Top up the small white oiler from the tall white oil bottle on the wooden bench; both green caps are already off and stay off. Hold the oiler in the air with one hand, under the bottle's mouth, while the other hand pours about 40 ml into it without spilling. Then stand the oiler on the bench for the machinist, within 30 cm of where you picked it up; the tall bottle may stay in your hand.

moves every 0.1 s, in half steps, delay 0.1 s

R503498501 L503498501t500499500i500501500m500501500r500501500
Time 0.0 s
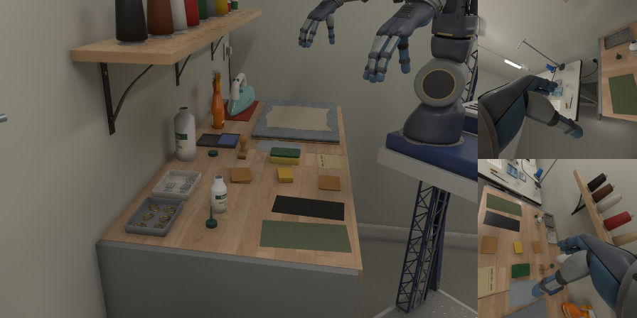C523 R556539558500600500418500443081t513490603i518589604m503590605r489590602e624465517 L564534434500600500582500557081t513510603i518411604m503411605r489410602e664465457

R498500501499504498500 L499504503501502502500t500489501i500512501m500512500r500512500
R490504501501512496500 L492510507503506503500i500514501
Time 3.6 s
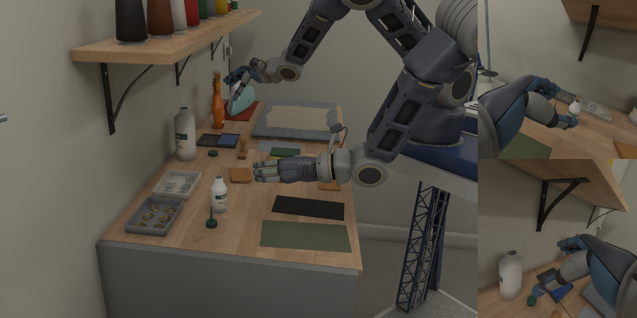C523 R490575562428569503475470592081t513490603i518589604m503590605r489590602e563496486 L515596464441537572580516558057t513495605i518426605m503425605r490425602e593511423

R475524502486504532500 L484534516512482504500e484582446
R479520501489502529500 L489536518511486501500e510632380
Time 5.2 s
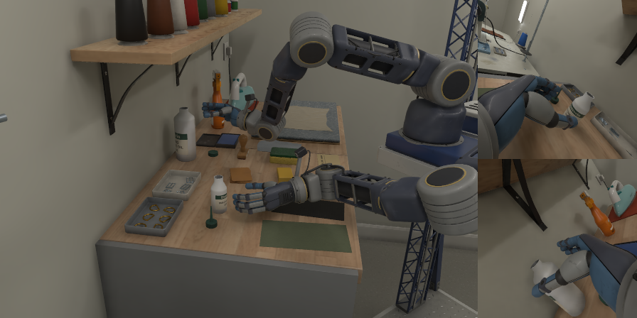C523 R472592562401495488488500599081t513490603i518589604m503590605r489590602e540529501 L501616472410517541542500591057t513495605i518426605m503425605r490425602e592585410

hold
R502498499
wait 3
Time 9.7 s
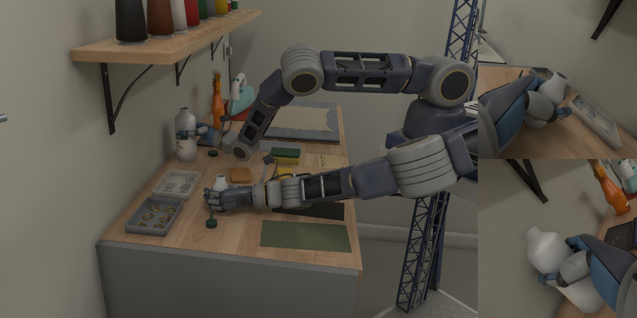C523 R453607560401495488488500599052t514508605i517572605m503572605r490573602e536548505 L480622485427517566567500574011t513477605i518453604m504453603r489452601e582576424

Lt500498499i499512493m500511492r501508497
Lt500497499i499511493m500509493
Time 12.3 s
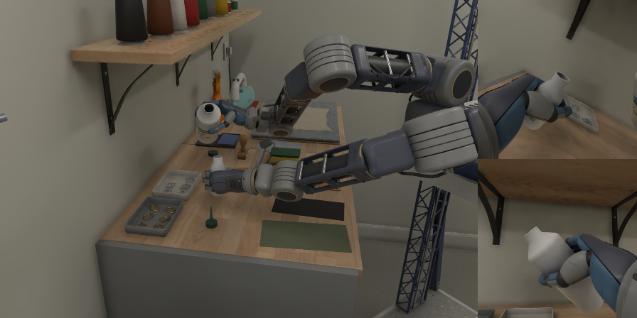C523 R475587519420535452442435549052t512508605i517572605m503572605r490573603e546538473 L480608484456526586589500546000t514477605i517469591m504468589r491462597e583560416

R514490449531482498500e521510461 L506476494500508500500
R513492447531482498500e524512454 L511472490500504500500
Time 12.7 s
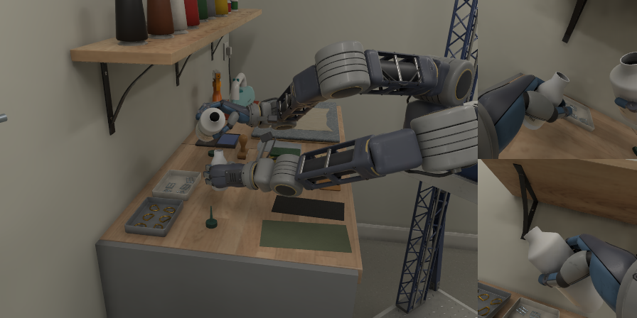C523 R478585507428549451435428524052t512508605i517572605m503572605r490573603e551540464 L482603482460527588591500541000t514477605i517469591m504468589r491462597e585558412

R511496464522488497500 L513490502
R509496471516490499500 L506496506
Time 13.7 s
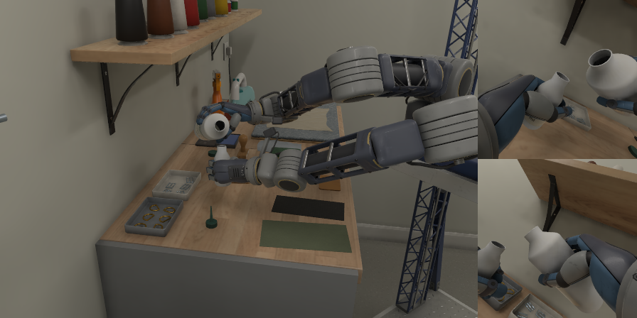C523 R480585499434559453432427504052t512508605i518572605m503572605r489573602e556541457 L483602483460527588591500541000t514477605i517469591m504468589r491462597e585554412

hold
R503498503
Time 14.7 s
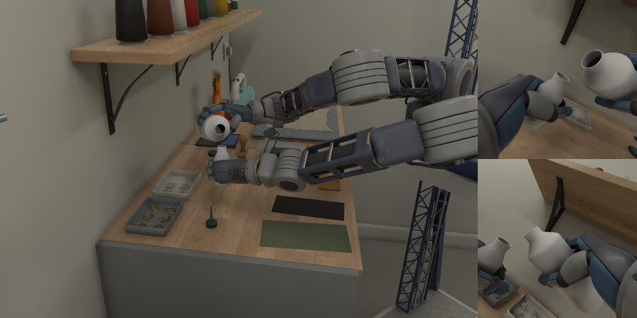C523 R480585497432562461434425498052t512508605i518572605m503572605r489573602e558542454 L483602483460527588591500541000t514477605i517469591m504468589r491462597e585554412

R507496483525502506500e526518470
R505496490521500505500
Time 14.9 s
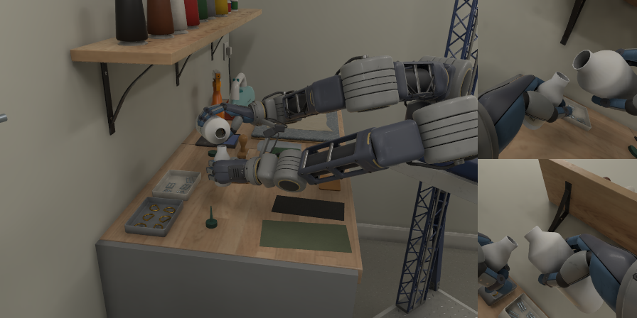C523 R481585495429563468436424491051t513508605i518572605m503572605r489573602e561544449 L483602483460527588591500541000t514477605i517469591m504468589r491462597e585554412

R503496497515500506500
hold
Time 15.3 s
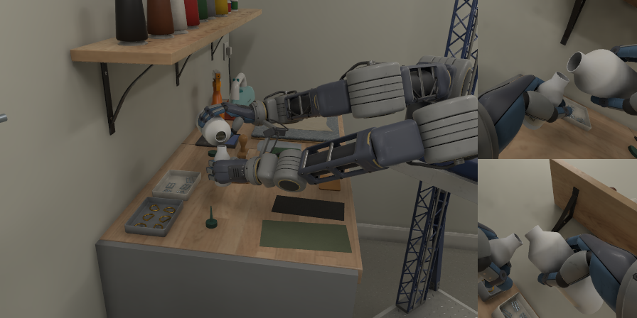C523 R481585494428564473438423484051t514508604i517572605m503572605r489572602e564546447 L483602483460527588591500541000t514477605i517469591m504468589r491462597e585554412

hold
hold
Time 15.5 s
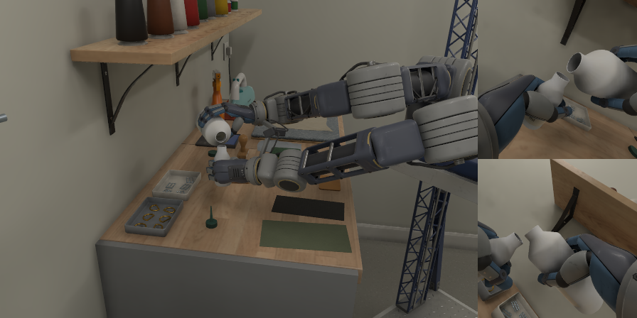C523 R481585494428564474438423484051t514508604i517572605m503572605r489572602e564546447 L483602483460527588591500541000t514477605i517469591m504468589r491462597e585554412

hold
R503496501504500501500
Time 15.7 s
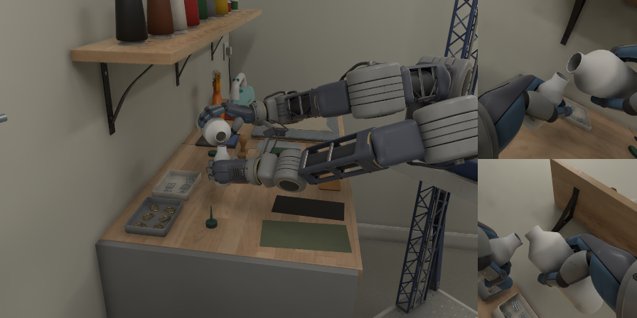C523 R481585494428564474438423484051t514508604i517572605m503572605r489572602e564546447 L483602483460527588591500541000t514477605i517469591m504468589r491462597e585554412

R504494499510500503500
R504492499511500502500
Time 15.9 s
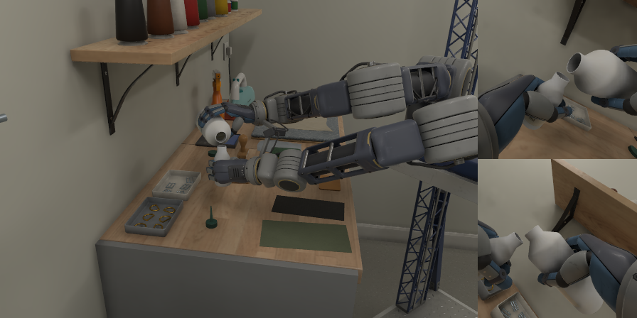C523 R481585494427564475439423482051t514508604i517572605m503572605r489572602e564546446 L483602483460527588591500541000t514477605i517469591m504468589r491462597e585554412

R502492499511500502500
R502494499
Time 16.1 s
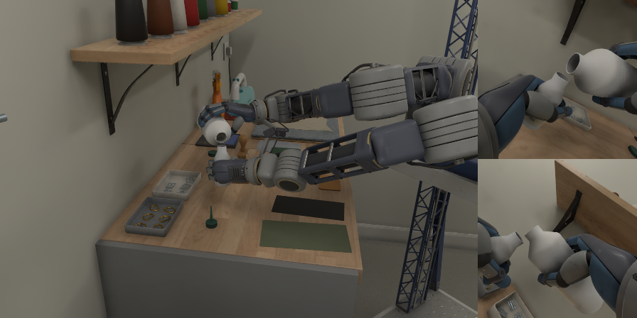C523 R481584494427564478439423479051t514508604i517572605m503572605r489572602e565547446 L483602483460527588591500541000t514477605i517469591m504468589r491462597e585554412

hold
hold
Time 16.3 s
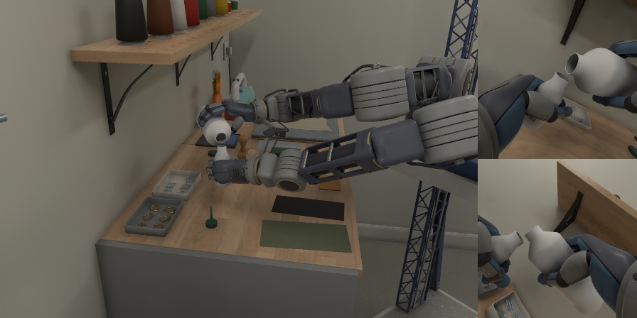C523 R481584494426564479440424477051t514508604i517572605m503572605r489572602e565547445 L483602483460527588591500541000t514477605i517469591m504468589r491462597e585554412

hold
hold
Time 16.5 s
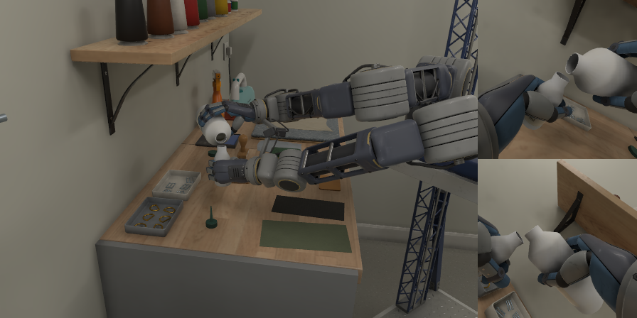C523 R481584494426564479440424477051t514508604i517572605m503572605r489572602e565547445 L483602483460527588591500541000t514477605i517469591m504468589r491462597e585554412

R503496501503500501500
R503494501505500502500
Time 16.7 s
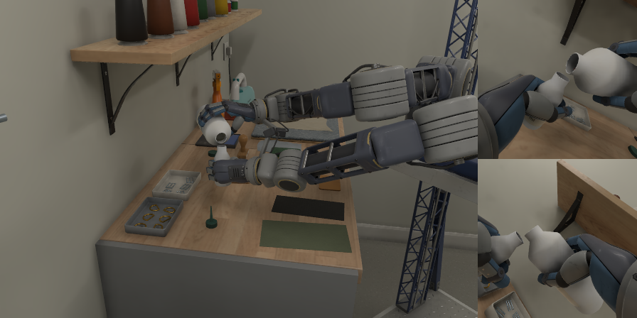C523 R481584494426564479440424477051t514508604i517572605m503572605r489572602e565547445 L483602483460527588591500541000t514477605i517469591m504468589r491462597e585554412

R503492501507500502500
R502492499507500502500
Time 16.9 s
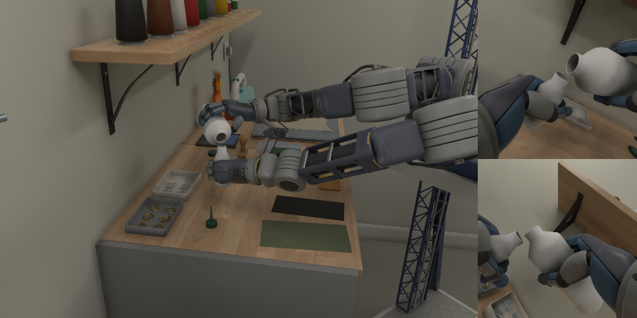C523 R481584494426564481440424475051t514508604i517572605m503572605r489572602e566547445 L483602483460527588591500541000t514477605i517469591m504468589r491462597e585554412

hold
hold
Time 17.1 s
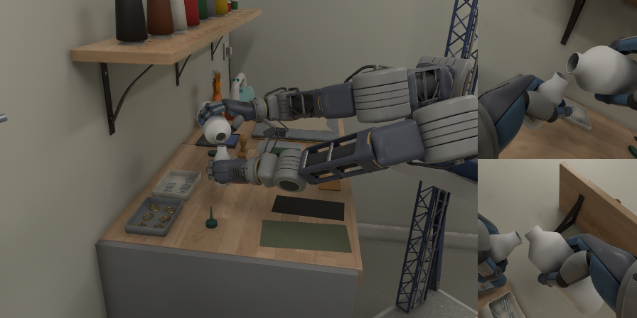C523 R481583494425564482441424474051t514508604i517572605m503572605r489572602e566548444 L483602483460527588591500541000t514477605i517469591m504468589r491462597e585554412

hold
hold
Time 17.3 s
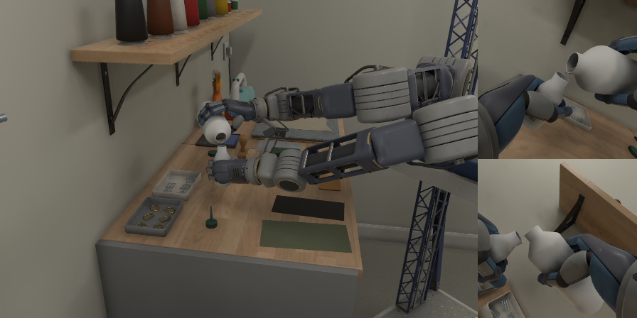C523 R481583494425564482441424474051t514508604i517572605m503572605r489572602e566548444 L483602483460527588591500541000t514477605i517469591m504468589r491462597e585554412

hold
R503496501503500501500
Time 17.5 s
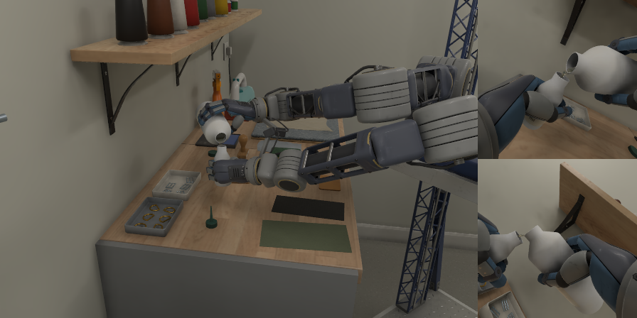C523 R481583494425564482441424474051t514508604i517572605m503572605r489572602e566548444 L483602483460527588591500541000t514477605i517469591m504468589r491462597e585554412

R503496501505500502500
R504496501
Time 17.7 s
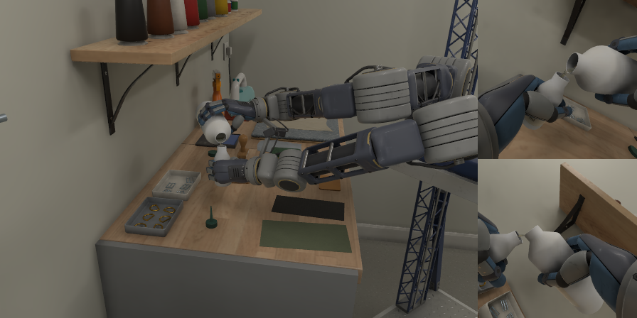C523 R481583494425564483441424473051t514508604i517572605m503572605r489572602e566548444 L483602483460527588591500541000t514477605i517469591m504468589r491462597e585554412

R504496499503500501500e502490499
R502496499e498480505
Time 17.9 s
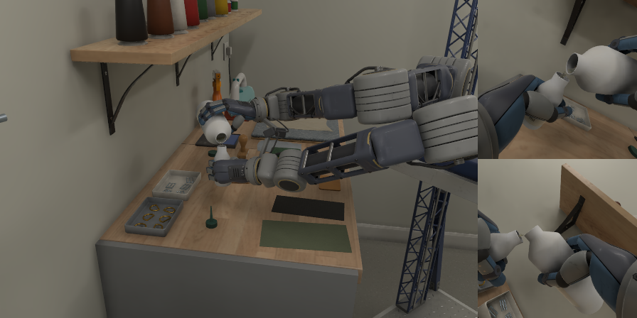C523 R481583494425564484442424472051t514508604i517572605m503572605r489572602e566548444 L483602483460527588591500541000t514477605i517469591m504468589r491462597e585554412

Re498480505
hold
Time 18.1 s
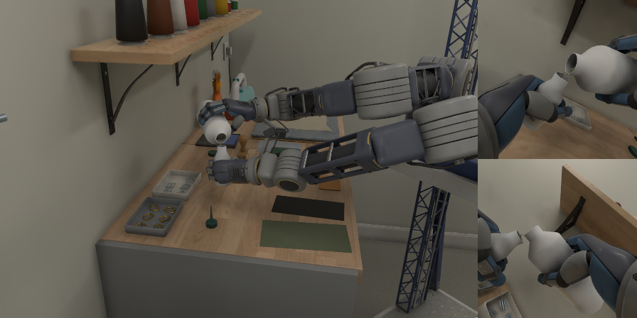C523 R481583494424564484442424471051t514508604i517572605m503572605r489572602e566546444 L483602483460527588591500541000t514477605i517469591m504468589r491462597e585554412

R503496501502500499500
hold
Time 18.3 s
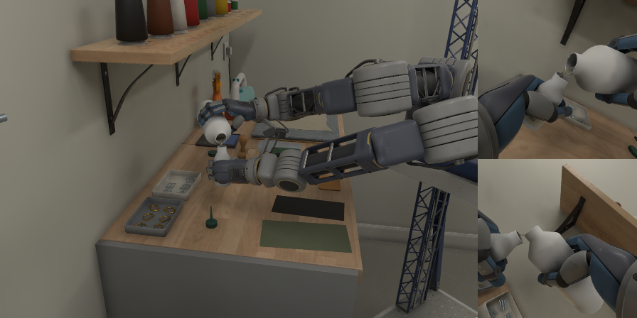C523 R481583494425564484442424471051t514508604i517572605m503572605r489572602e566545445 L483602483460527588591500541000t514477605i517469591m504468589r491462597e585554412

hold
hold
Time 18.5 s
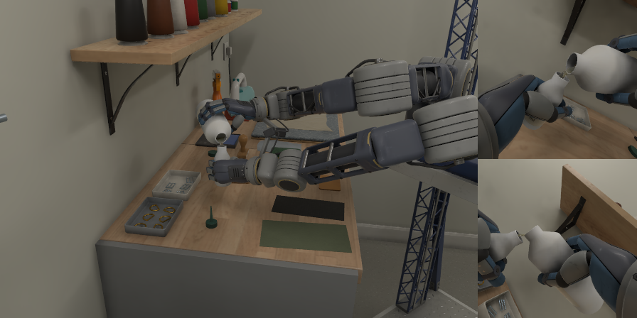C523 R481583494425564484442424471051t514508604i517572605m503572605r489572602e566545445 L483602483460527588591500541000t514477605i517469591m504468589r491462597e585554412

R503496501503500501500
hold
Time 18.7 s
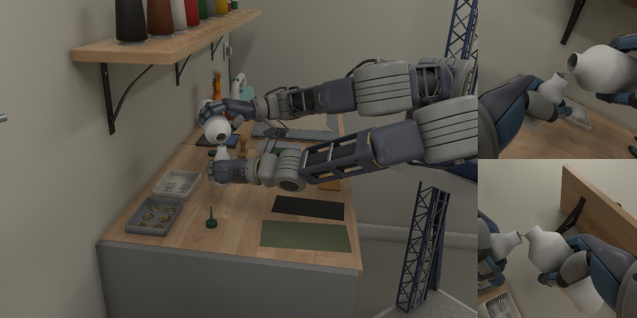C523 R481583494425564485442424471051t514508604i517572605m503572605r489572602e566545445 L483602483460527588591500541000t514477605i517469591m504468589r491462597e585554412

hold
hold
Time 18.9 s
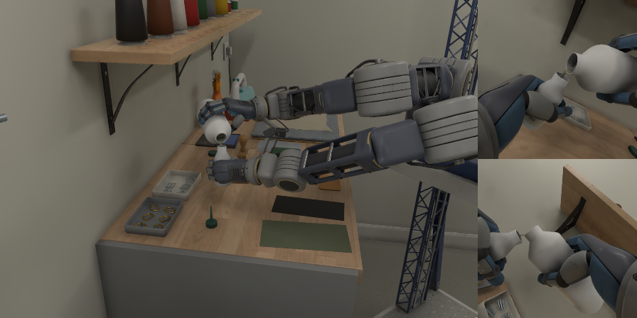C523 R481582494424564485442424470051t514508604i517572605m503572605r489572602e566545445 L483602483460527588591500541000t514477605i517469591m504468589r491462597e585554412

hold
hold
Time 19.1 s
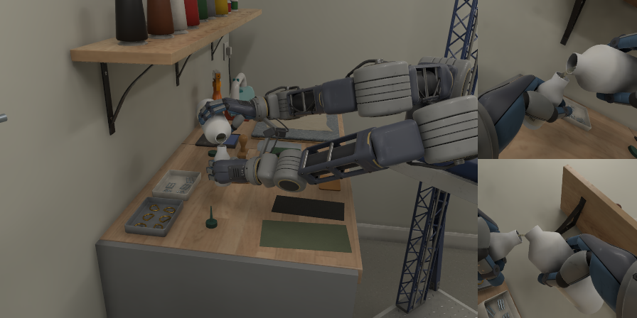C523 R481582494424564485442424470051t514508604i517572605m503572605r489572602e566545445 L483602483460527588591500541000t514477605i517469591m504468589r491462597e585554412

hold
hold
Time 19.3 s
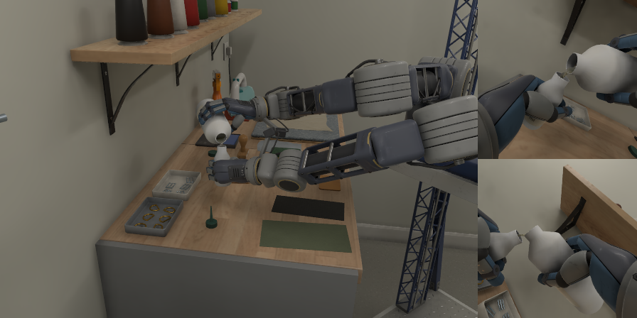C523 R481582494424564485442424470051t514508604i517572605m503572605r489572602e566545445 L483602483460527588591500541000t514477605i517469591m504468589r491462597e585554412

R502496499
R502496499503500501500
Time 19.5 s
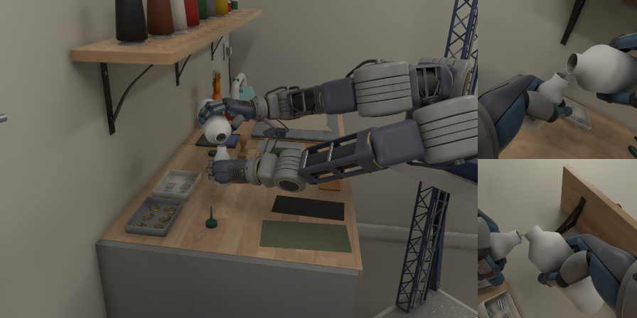C523 R481582494424564485442424470051t514508604i517572605m503572605r489572602e566545445 L483602483460527588591500541000t514477605i517469591m504468589r491462597e585554412

hold
hold
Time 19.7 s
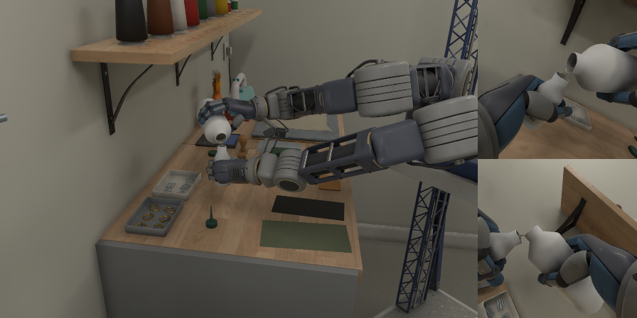C523 R481582494424564486442424469051t514508604i517572605m503572605r489572602e567545444 L483602483460527588591500541000t514477605i517469591m504468589r491462597e585554412

R503496501
R503496501502500499500
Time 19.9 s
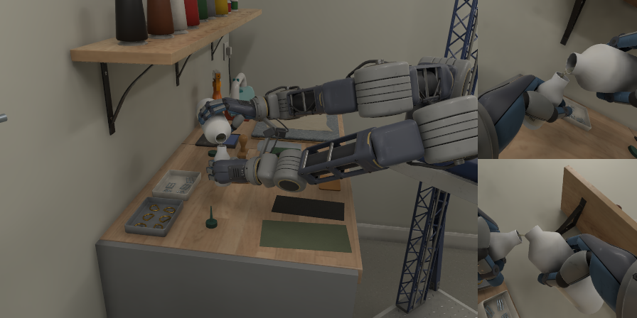C523 R481582494424564486442424469051t514508604i517572605m503572605r489572602e567545444 L483602483460527588591500541000t514477605i517469591m504468589r491462597e585554412

hold
hold
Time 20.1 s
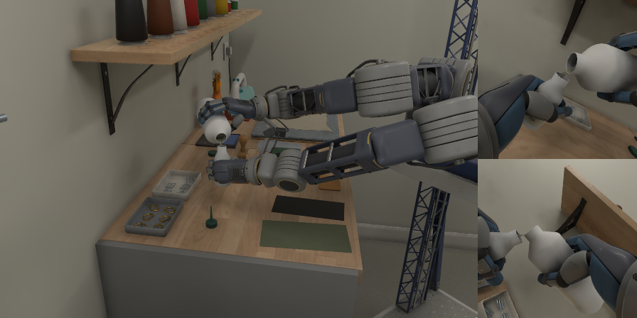C523 R481582494424564486442425469051t514508604i517572605m503572605r489572602e567545444 L483602483460527588591500541000t514477605i517469591m504468589r491462597e585554412

R503496501501500502500
R503498501
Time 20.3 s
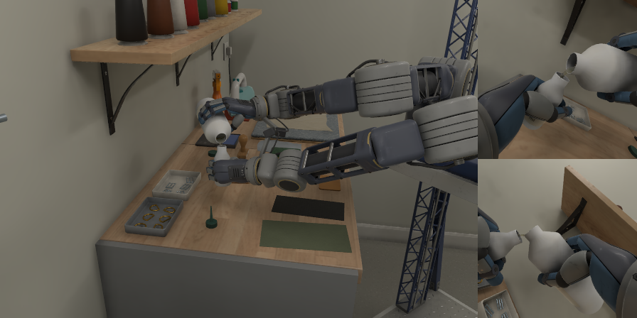C523 R481582494424564486442425468051t514508604i517572605m503572605r489572602e567545444 L483602483460527588591500541000t514477605i517469591m504468589r491462597e585554412

R503504501489500498500
R503510501474500492500
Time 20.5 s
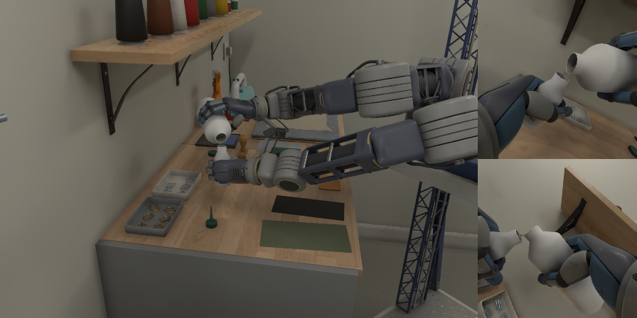C523 R481582494424563486442424469051t514508604i517572605m503572605r489572602e567545444 L483602483460527588591500541000t514477605i517469591m504468589r491462597e585554412

R503512501467500490500
R501512502467500490500
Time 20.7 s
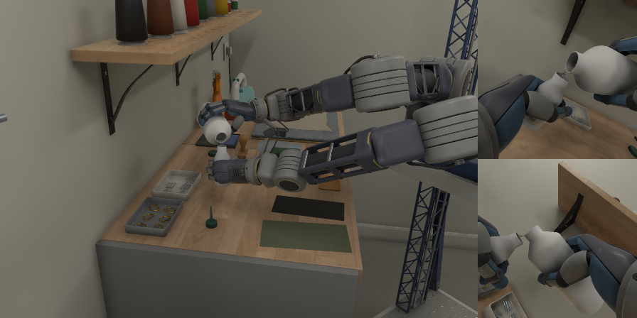C523 R481584494426564478440423478051t514508604i517572605m503572605r489572602e565543446 L483602483460527588591500541000t514477605i517469591m504468589r491462597e585554412

R501506504467500490500e482486521
R502502506471500491500
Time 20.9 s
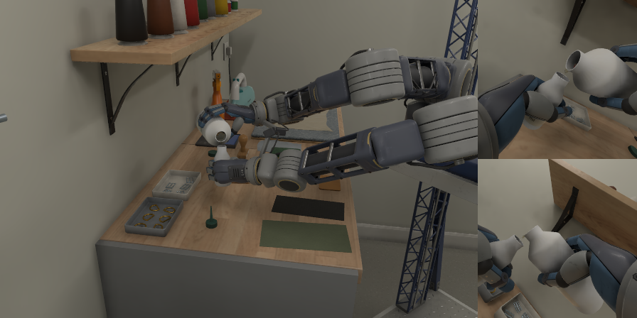C523 R481585493429564470437423488051t514508604i517572605m503572605r489572602e563540449 L483602483460527588591500541000t514477605i517469591m504468589r491462597e585554412

R502498506484500495500
hold
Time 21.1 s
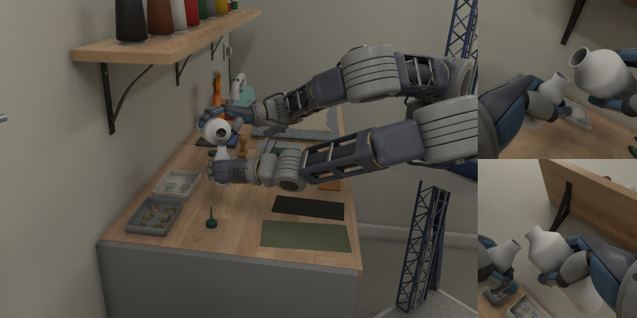C523 R481586494431562464434425496051t514508604i517572605m503572605r489572602e561539450 L483602483460527588591500541000t514477605i517469591m504468589r491462597e585554412

hold
hold
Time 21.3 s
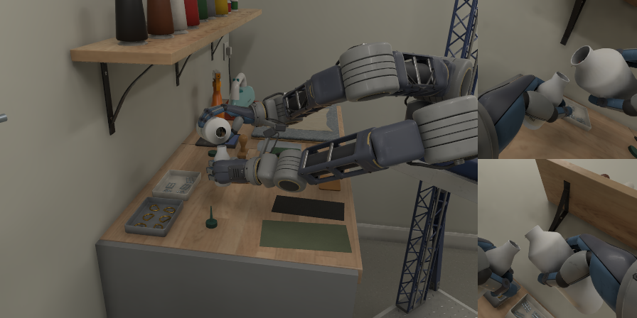C523 R481585494431562463434425496051t514508604i517572605m503572605r489572602e561538451 L483602483460527588591500541000t514477605i517469591m504468589r491462597e585554412

hold
hold
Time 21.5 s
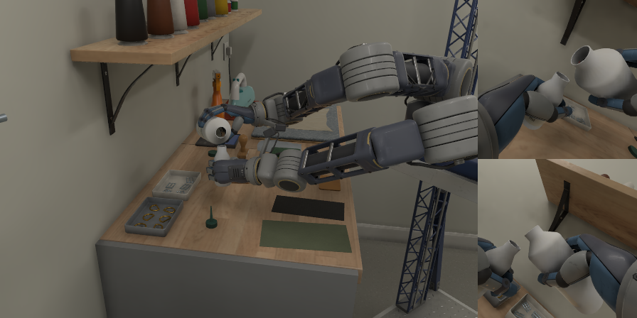C523 R481585494431562463434425496051t514508604i517572605m503572605r489572602e561538451 L483602483460527588591500541000t514477605i517469591m504468589r491462597e585554412

hold
hold
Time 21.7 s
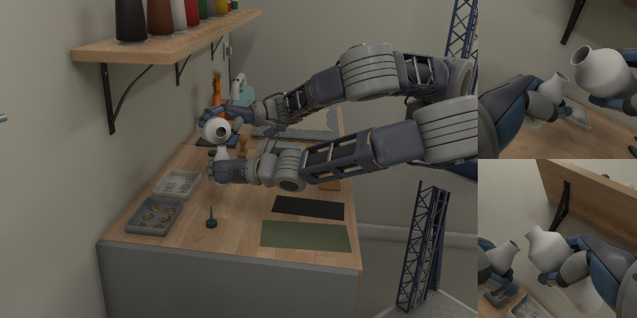C523 R481585494431562463434425496051t514508604i517572605m503572605r489572602e561538451 L483602483460527588591500541000t514477605i517469591m504468589r491462597e585554412

hold
hold
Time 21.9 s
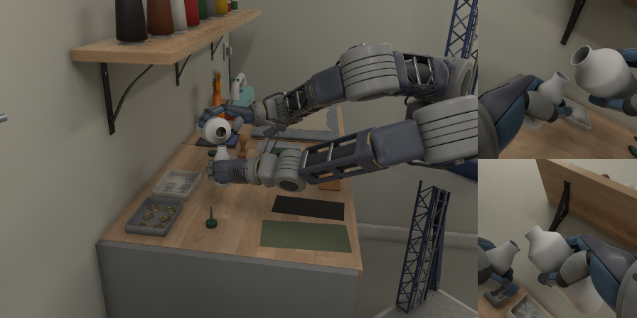C523 R481585494431562463434425496051t514508604i517572605m503572605r489572602e561538451 L483602483460527588591500541000t514477605i517469591m504468589r491462597e585554412

hold
R500498506493502498500 L504502501
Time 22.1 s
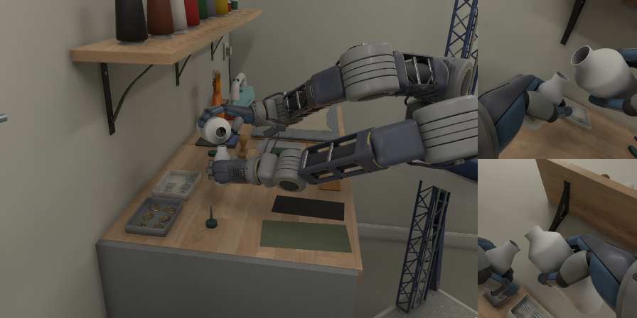C523 R481585494431562463434425496051t514508604i517572605m503572605r489572602e561538451 L483602483460527588591500541000t514477605i517469591m504468589r491462597e585554412

R498496513484502497500 L507508502503500501500
R496494520475504496500 L507514508504498501500
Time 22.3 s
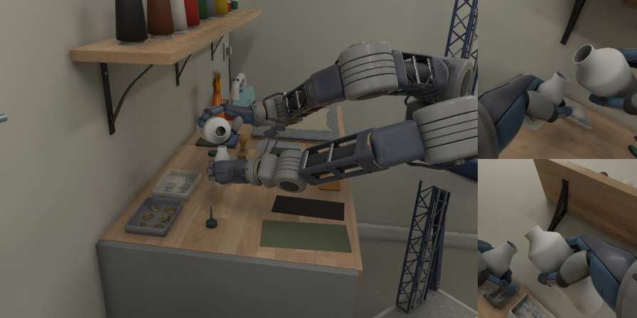C523 R481585495431561462434425500051t514508604i517572605m503572605r489572602e561538452 L484602483460527588591500541000t514477605i517469591m504468589r491462597e585554412

R495494523469506496500 L505514515505498502500
R496492525466506495500 L507514519505498502500
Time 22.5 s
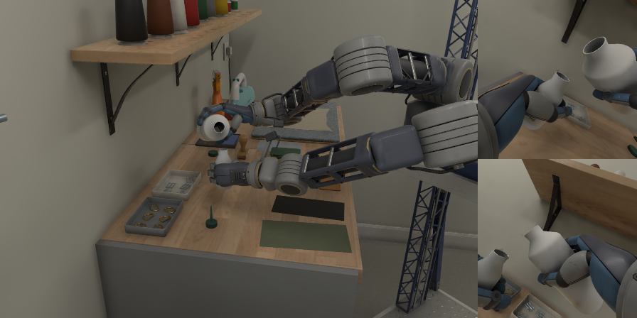C523 R480585497431558457432427509051t514508604i517572605m503572605r489572602e559536455 L484604485459525588591499542000t514477605i517469591m504468589r491462597e585556412

R496492527466506495500 L507516519505498502500
R496494527466506495500e481486532 L505516521505498502500e492528509
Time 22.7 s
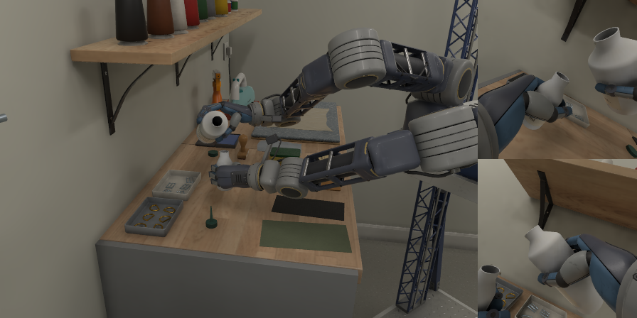C523 R479584499431554451431430520051t514508604i517572605m503572605r489572602e556533459 L485606486458522588590500543000t514477605i517469591m504468589r491462597e585558413

R496494525465506495500e483488531 L505518521504496501500e496530508
R494494525466506495500e484484533 L504516518505496502500e495528510
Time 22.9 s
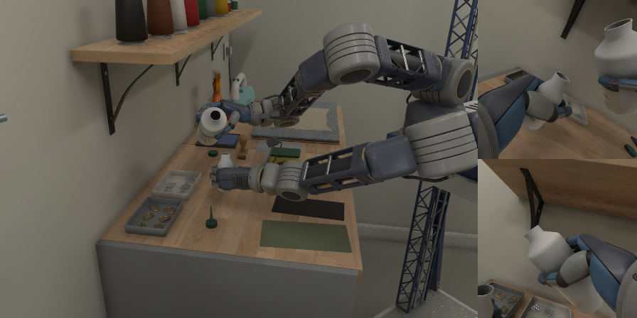C523 R479584502431548445430435530051t514508604i517572605m503572605r489572602e554531462 L485608489457520588590499544000t514477605i517469591m504468589r491462597e584561414

R495494527466506493500e486484532 L504518518505498502500
R496494527466506493500 L505520515505498502500
